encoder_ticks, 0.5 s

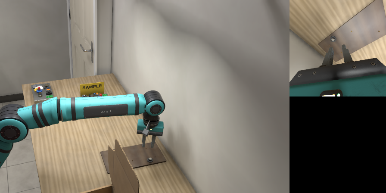R joints 29 25 63 0 92 -76, 799 -412 92, 0 1 -100, -73 69 1, 28. Base. Camera 54 -1130 988, 59 61 -53, 75 -66 8
2381,2337,2761,2052,3095,1185,28,0,0,2048

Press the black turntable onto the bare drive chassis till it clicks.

2392,2351,2786,2046,3053,1161,28,0,0,2048
